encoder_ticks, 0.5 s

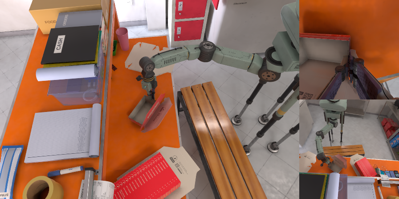R joints 28 94 -82 51 101 -93 -121, 897 30 74, -1 24 -97, -56 -80 -19, 0. Torso joints 575. Camera 862 752 1230, 3 -52 -85, -100 5 -6
2366,3113,1114,2628,3199,985,666,0,575

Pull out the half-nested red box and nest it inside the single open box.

2363,3111,1114,2621,3200,982,663,12,575
